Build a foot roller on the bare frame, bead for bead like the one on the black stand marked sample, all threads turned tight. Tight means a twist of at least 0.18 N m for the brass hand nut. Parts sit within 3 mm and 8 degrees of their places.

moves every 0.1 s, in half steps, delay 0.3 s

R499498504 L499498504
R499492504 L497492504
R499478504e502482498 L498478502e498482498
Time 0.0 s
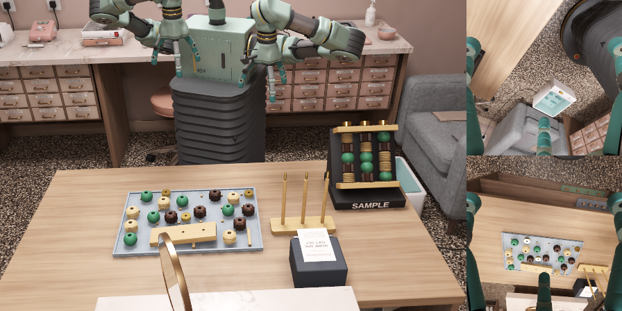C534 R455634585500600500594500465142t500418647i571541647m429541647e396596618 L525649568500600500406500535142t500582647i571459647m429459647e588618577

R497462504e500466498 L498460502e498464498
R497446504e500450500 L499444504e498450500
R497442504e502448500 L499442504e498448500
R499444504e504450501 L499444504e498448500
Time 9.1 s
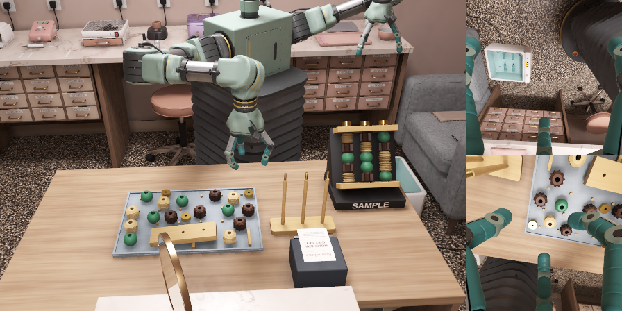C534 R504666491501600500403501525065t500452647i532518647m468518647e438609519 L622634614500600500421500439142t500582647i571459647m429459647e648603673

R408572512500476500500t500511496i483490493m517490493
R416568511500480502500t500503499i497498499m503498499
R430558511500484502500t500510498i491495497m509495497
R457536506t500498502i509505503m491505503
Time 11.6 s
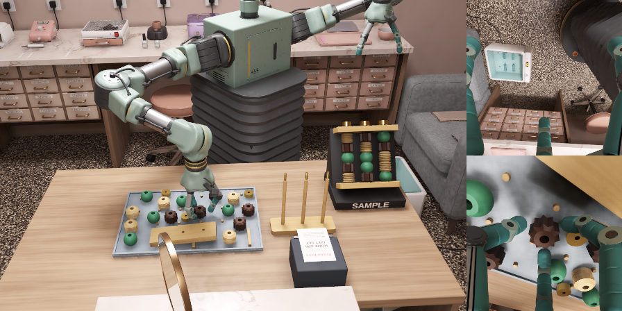C534 R472710495500600500400500495045t500469647i526515647m474515647e415630530 L622634614500600500421500439142t500582647i571459647m429459647e648603673

R500498500t500505500i496497500m504497500
R500500500
R500498502t500505500i495497500m505497500
Rt500505500i495497500m505497500
Rt500505500i496498500m505498500
Rt500511495i486492493m514492493
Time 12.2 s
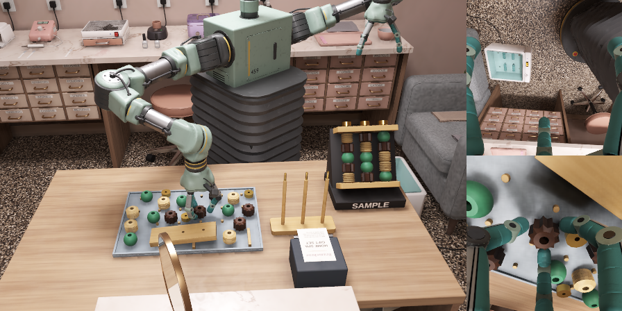C534 R473711495500600500400500495039t500473647i524514647m476514647e415630530 L622634614500600500421500439142t500582647i571459647m429459647e648603673

R500494502t500521489i474485483m526485483
R500486502t500522488i472483481m528484481
R500458502t500520490i474485484m526486484
R502426502t500521489i474484483m527485483
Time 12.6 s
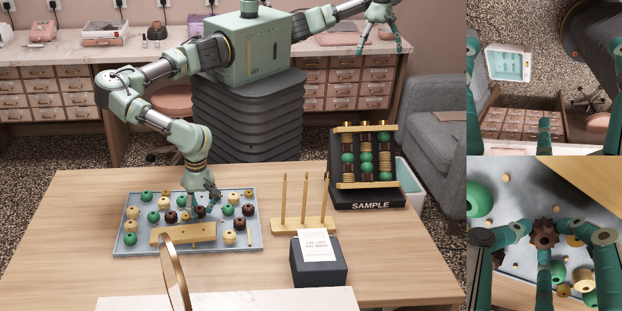C534 R472711495500600500400500495031t500477647i521512647m480512647e415631530 L622634614500600500421500439142t500582647i571459647m429459647e648603673

R516400500500506500500i473484482m528485482
R533388496500512500500
R555388493500518500500
R570396491500522500500t500522489i473483482
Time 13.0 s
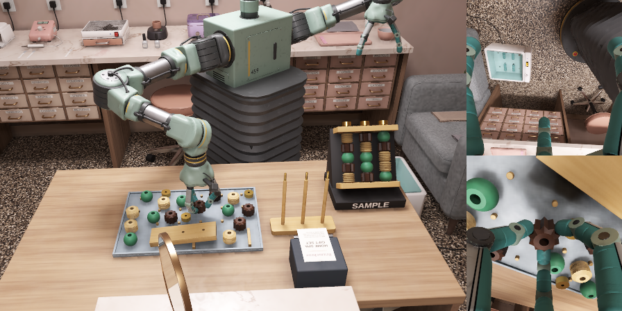C534 R473704495500600500400500495029t500477646i519511646m480511646e414630531 L622634614500600500421500439142t500582647i571459647m429459647e648603673

R582404491500524500500
R588412490500524500500
R594418488500524500500
R601426487500526500500
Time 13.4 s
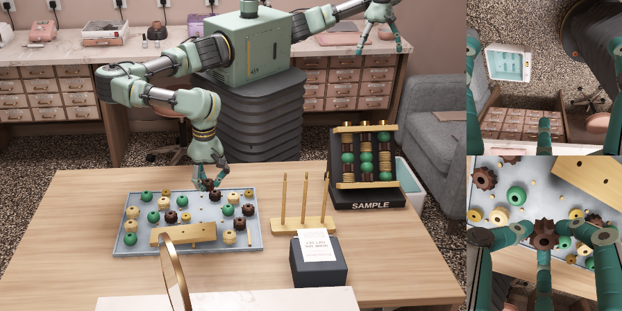C534 R482684494500600500400500505029t500478646i519511646m480511646e419624527 L622634614500600500421500439142t500582647i571459647m429459647e648603673

R605434486500526500500e604444463
R609444486500526500500
R613452485500526500500
R617460485500524500500
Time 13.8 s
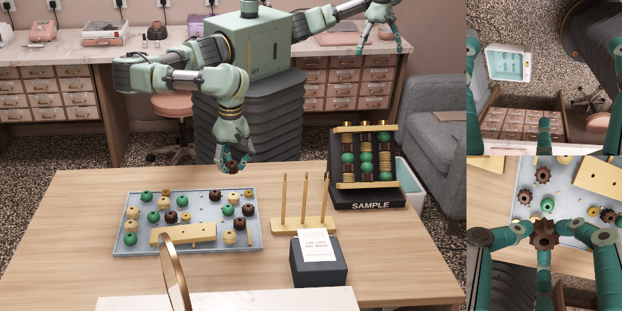C534 R499668491500600500402500522029t500478646i519511646m480511646e435614519 L622634614500600500421500439142t500582647i571459647m429459647e648603673

R619470484500522500500
R617478483498520498500
R607488486498516498500
R588496488498512498500
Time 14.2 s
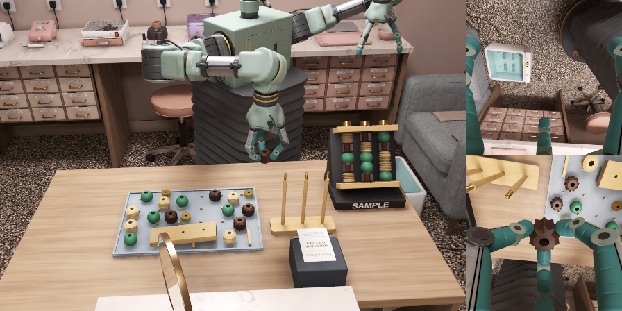C534 R521659488500600500408499538029t500478646i519511646m480511646e456605514 L622634614500600500421500439142t500582647i571459647m429459647e648603673

R553498493500508500500
hold
hold
R494498501498500498500
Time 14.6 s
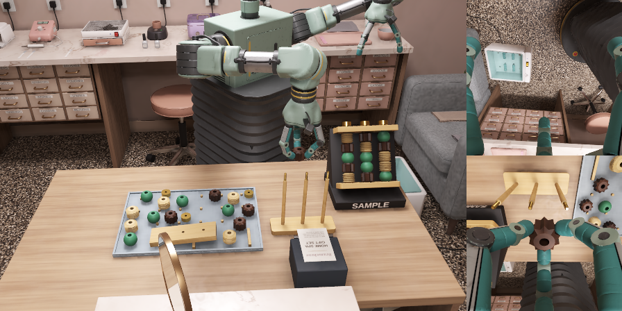C534 R542657485500600500412500548029t500478646i519511646m480511646e477603512 L622634614500600500421500439142t500582647i571459647m429459647e648603673

hold
hold
hold
hold
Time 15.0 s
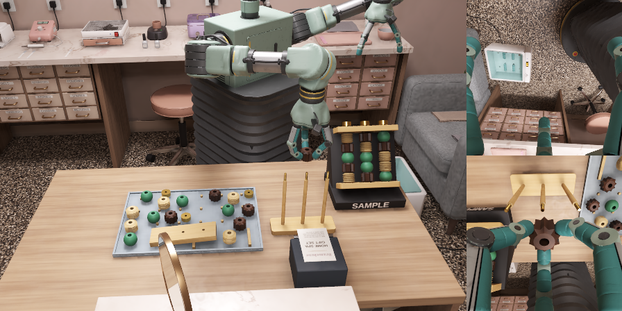C534 R545657484500600500413500550029t500478646i519511646m480511646e480603513 L622634614500600500421500439142t500582647i571459647m429459647e648603673

hold
R496498501
hold
hold
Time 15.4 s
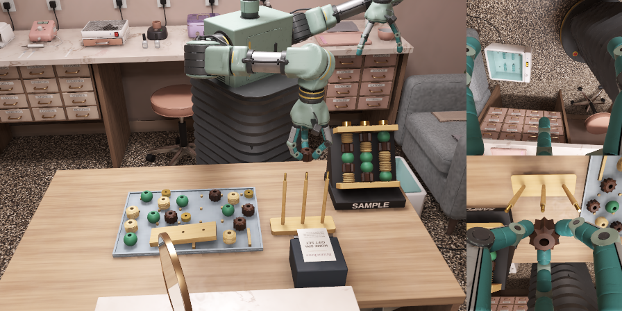C534 R545657484500600500413500550029t500478646i519511646m480511646e480603513 L622634614500600500421500439142t500582647i571459647m429459647e648603673

hold
R501522494500498500500
R504542486
R504552488500498500500t500521489m529486481
R503546494500498500500
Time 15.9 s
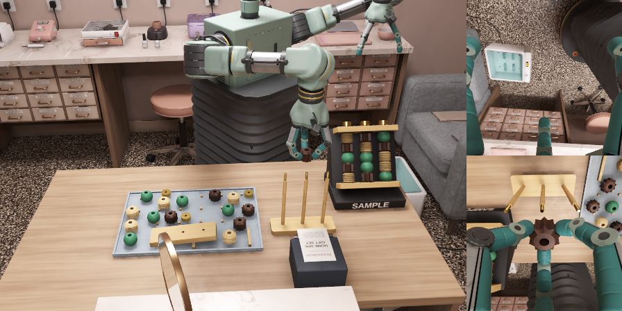C534 R545657484500600500413500550029t500478646i519511646m480511646e479603513 L622634614500600500421500439142t500582647i571459647m429459647e648603673

R498544500
R497544504
R497546504
R498554502
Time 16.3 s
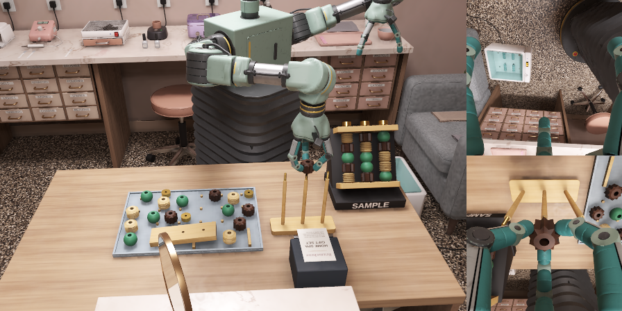C534 R546666482500600500413500549029t500478646i520511646m481511646e481608511 L622634614500600500421500439142t500582647i571459647m429459647e648603673

R498568502
R498578502t500522488i472483481m529485481
R498576502
R498566502
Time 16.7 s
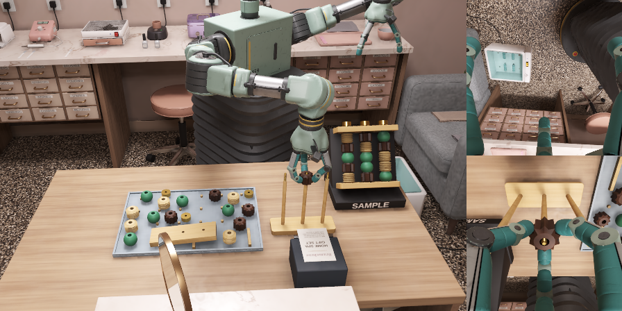C534 R545675482500600500413500548029t500478646i520511646m481511646e480613510 L622634614500600500421500439142t500582647i571459647m429459647e648603673

R498540502i471482480m529484480
hold
Rt500523488i470482480m530484480
hold
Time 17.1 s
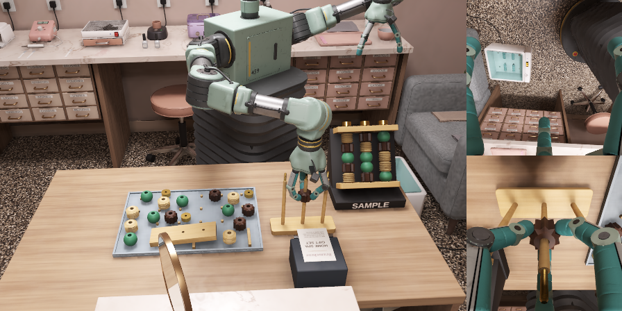C534 R545690482500600500413500548028t500478645i520511646m481511646e480622508 L622634614500600500421500439142t500582647i571459647m429459647e648603673

Ri470482479m530484479
Rt500512495i484490492m517491492
R498496502t500499500i499500500m501500500
R498494502t500499500i501501500m499501500
Rt500498500i502501500m498501500
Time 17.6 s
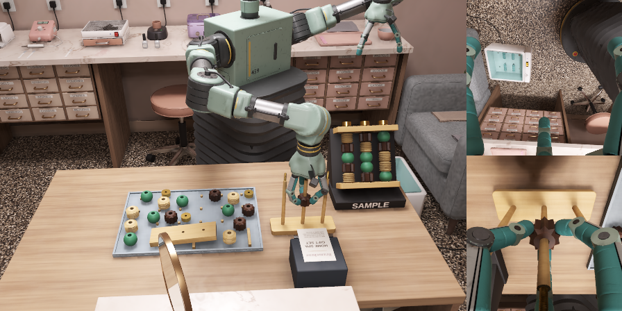C534 R545692482500600500413500548029t500478645i520511646m481511646e480623508 L622634614500600500421500439142t500582647i571459647m429459647e648603673

R498492502t500497500i502501500m498501500
R498488502t500495500i504502500m495503500
R498468502i504503500
R498440502i503502500
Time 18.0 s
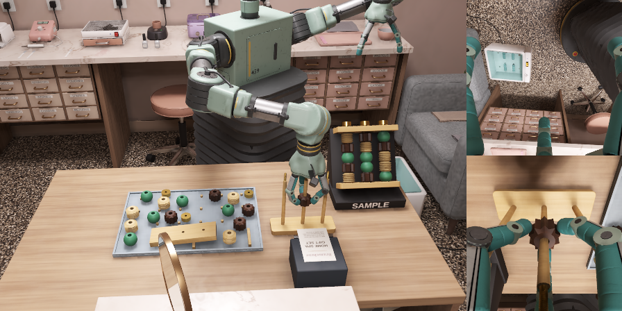C534 R545691482500600500413500548034t500475646i522513646m479513646e480623508 L622634614500600500421500439142t500582647i571459647m429459647e648603673

R500410502t500498500m498501500
R500388502
R493382507t500499501
R480388513
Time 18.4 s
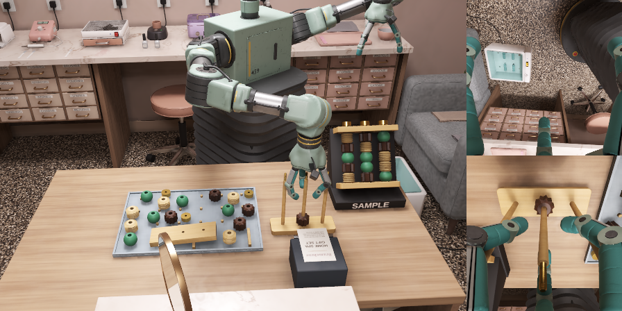C534 R545684482500600500413500549044t500470646i526515646m474515646e480620509 L622634614500600500421500439142t500582647i571459647m429459647e648603673

R454416528500498500500
R424452544
R400492555500498500500
R393520560502498500500
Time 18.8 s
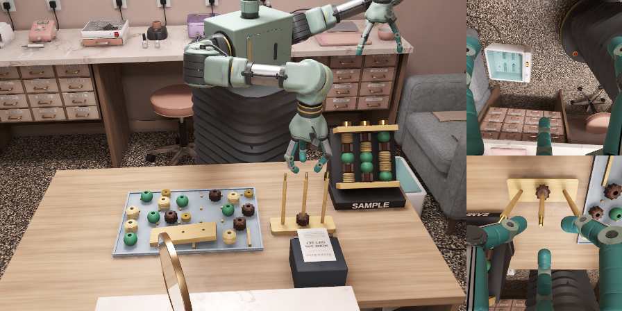C534 R543663483500600500412500548045t500469647i526515646m473516646e479608511 L622634614500600500421500439142t500582647i571459647m429459647e648603673

R397542559502496500500
R404558558
R410572555500496502500
R417580549
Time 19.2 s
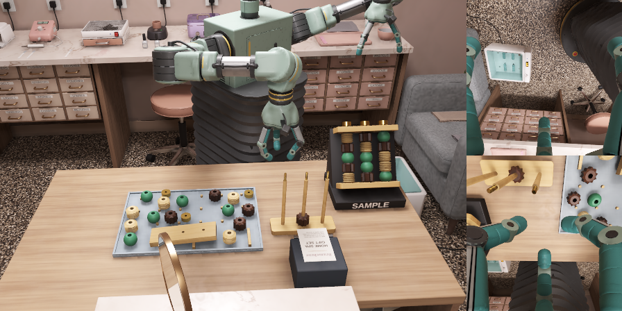C534 R525662494501600500412501547045t500469647i526515646m473516646e460606513 L622634614500600500421500439142t500582647i571459647m429459647e648603673

R425588545
R432596541502498500500
R441596537
R452592530500498500500
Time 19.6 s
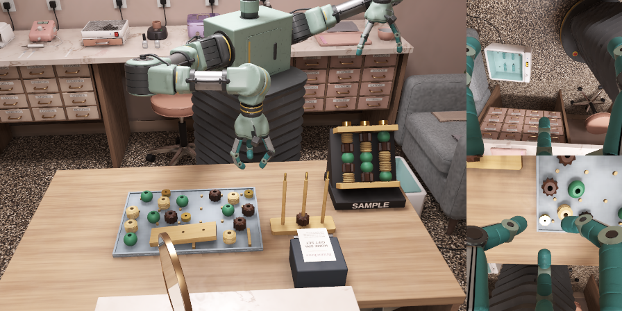C534 R509676503500600499411500545045t500469647i526515646m473516646e441615516 L622634614500600500421500439142t500582647i571459647m429459647e648604673

R467568522500498500500
R482536512
hold
hold
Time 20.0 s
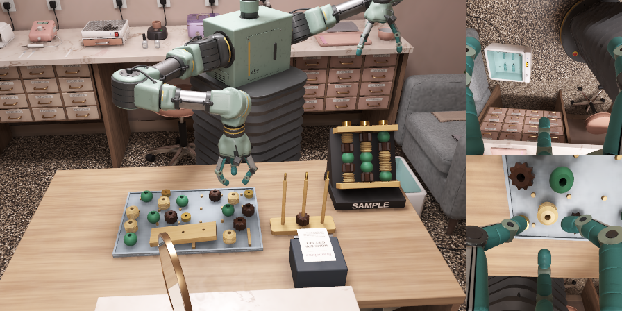C534 R498695509500600500410500544045t500469647i526515646m473516646e430625520 L622634614500600500421500439142t500582647i571459647m429459647e648603673

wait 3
R500496502
hold
hold
R502516502
R504534503
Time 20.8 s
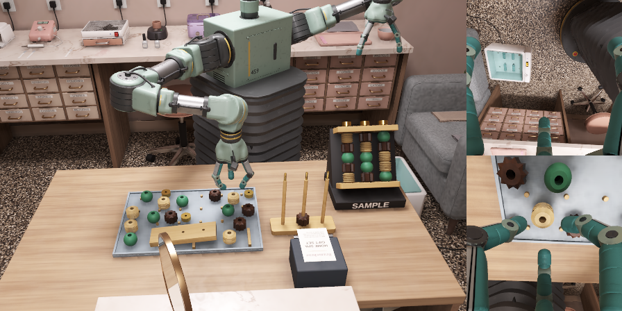C534 R497698510500600500410500544045t500469647i526515646m473516646e428627521 L622634614500600500421500439142t500582647i571459647m429459647e648603673

R502546502
R502546502
R500542502
R500536502
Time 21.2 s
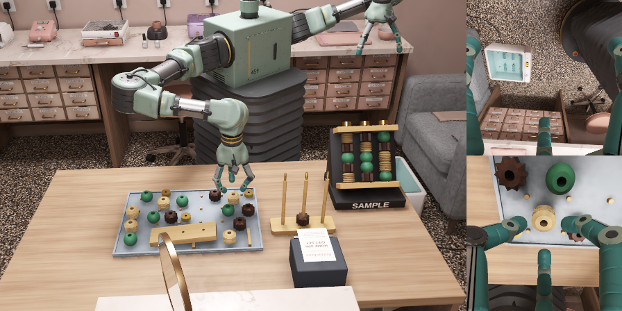C534 R497702510500600500410500544045t500469647i526515646m473516646e429628520 L622634614500600500421500439142t500582647i571459647m429459647e648603673

R500522502
hold
hold
hold
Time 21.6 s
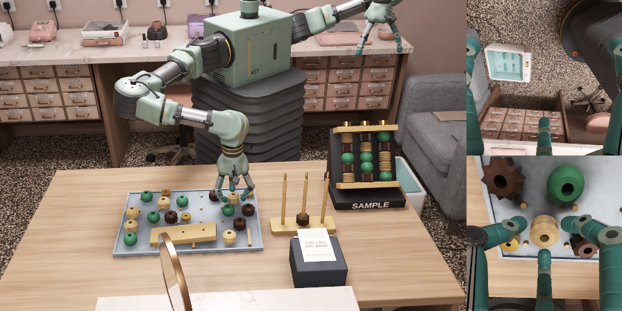C534 R497710510500600500410500544045t500469647i526515646m473516646e430631519 L622634614500600500421500439142t500582647i571459647m429459647e648603673

R498498502t500506500i496498500m507496500
Rm508495500
Rt500506500i496498500m504498500
R500496502t500505500i496498500m504498500
Rt500504500i496498500
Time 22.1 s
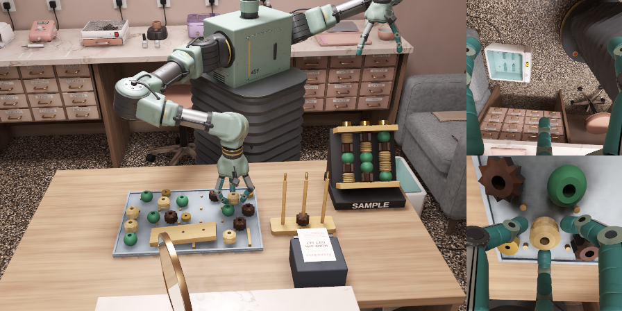C534 R497711510500600500410500544040t500472647i525514646m476514646e430632519 L622634614500600500421500439142t500582647i571459647m429459647e648603673

R500498502t500501500i499500500m500499500
R500496502t500510495i488493494m512492494
R500486502t500518491i478487488m522487487e506492499
R500460502t500519491i478486487m523487486e502482500
R502432500t500517492i479487488m521488487e500472502
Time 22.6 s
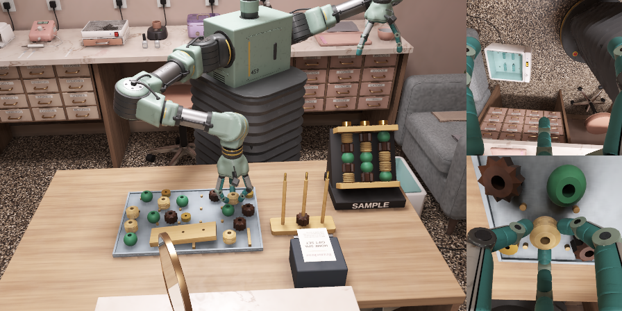C534 R497711510500600500410500544032t500477647i521513647m480512647e430632519 L622634614500600500421500439142t500582647i571459647m429459647e648603673

R515410496m521488488e508466497
R532400488e528460488
R551400479500502500500e549452478
R566408474e566452472
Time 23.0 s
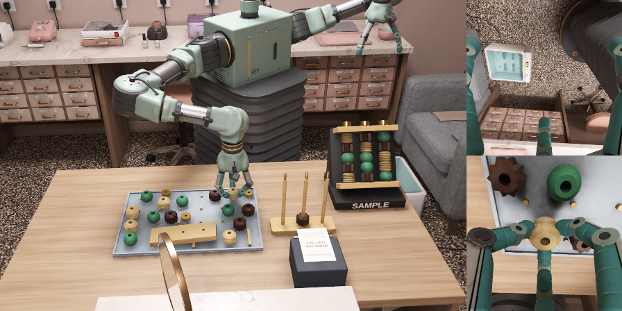C534 R498704510500600500410500544028t500479646i520512646m482511645e430629520 L622634614500600500421500439142t500582647i571459647m429459647e648603673

R574416472500502500500
R579420468500502500500
R581424466
R585428465500502500500
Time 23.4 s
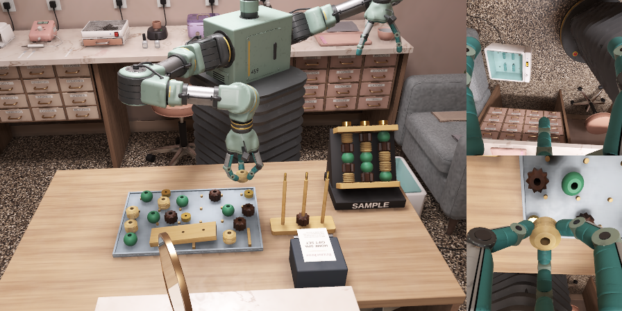C534 R506686506500600500410500544028t500479646i520512646m482511645e437621517 L622634614500600500421500439142t500582647i571459647m429459647e648603673

R587434465500504500500
R592438464
R594442462
R596448460498502500500
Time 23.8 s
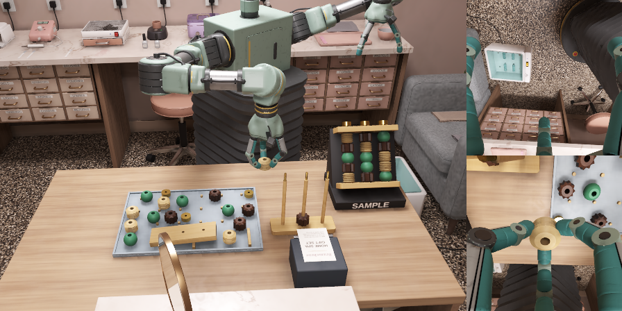C534 R522672500500600501411500545028t500479646i520512646m482511645e452612513 L622634614500600500421500439142t500582647i571459647m429459647e648603673

R598456461
R596464460498502500500
R588478463
R573490469
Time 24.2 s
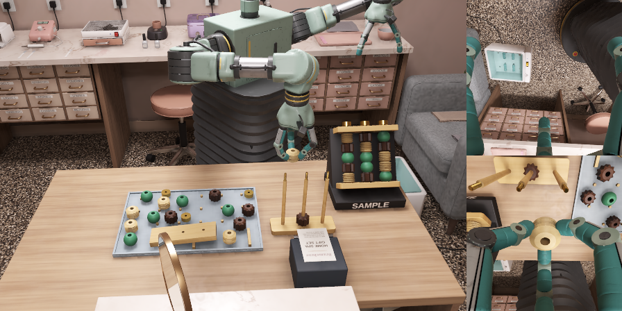C534 R540661492500600501412499547028t500479646i520512646m482511645e472605512 L622634614500600500421500439142t500582647i571459647m429459647e648603673

R543498481
hold
hold
R496496501
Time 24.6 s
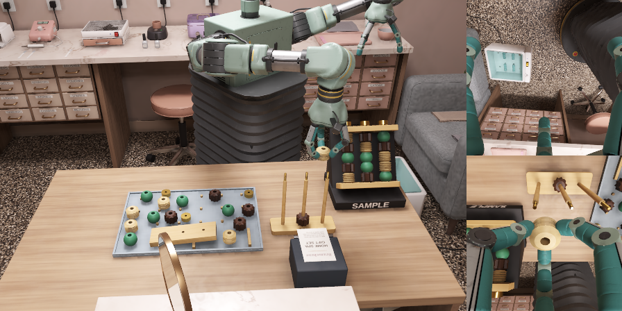C534 R557657485499600501412499548028t500479646i520512646m482511645e493603514 L622634614500600500421500439142t500582647i571459647m429459647e648603673

hold
hold
R499522496
R499544492500502500500
